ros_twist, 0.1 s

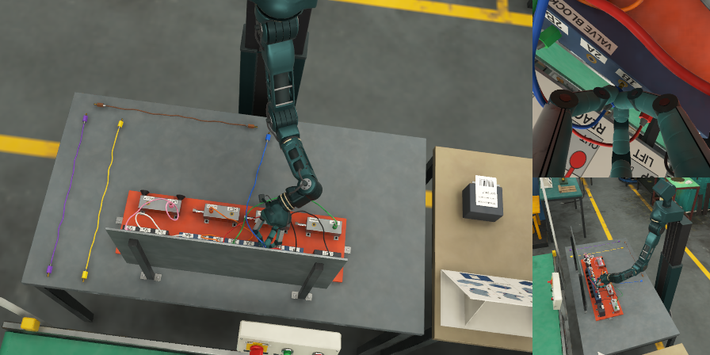R 594 54 100, 65 -17 -74, 2 98 -21, 0, tips 0 -12 150, -1 0 145, -11 6 151. Base. Camera 1131 0 1927, -39 1 -92, -11 99 6

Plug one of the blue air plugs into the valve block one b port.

twist: {linear: {x: 0.000, y: 0.002, z: -0.027}, angular: {x: 0.00, y: 0.00, z: 0.00}}
gripper: {position: 0.000}
thumb: {thumb_x: 0.000, thumb_y: 0.000, thumb_z: 0.000}
index: {index_x: 0.000, index_y: 0.000, index_z: 0.000}
middle: {middle_x: 0.000, middle_y: 0.000, middle_z: 0.000}
cmd_vel: {linear: {x: 0.000, y: 0.000}, angular: {z: 0.00}}
